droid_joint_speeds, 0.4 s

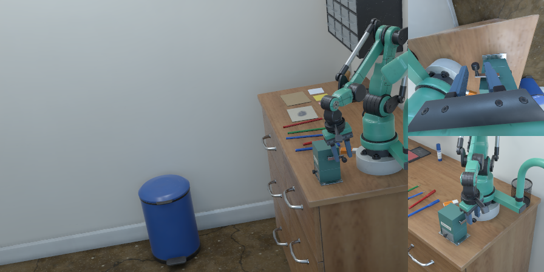R joints -33 -18 126 0 102 121, 139 90 883, -17 -11 -98, 98 1 -18, 28. Camera 543 1627 1688, -1 -92 -40, -99 8 -15

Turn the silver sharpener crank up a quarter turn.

[-0.01, 0.26, 0.50, 0.00, 0.00, 0.02, 0.63]
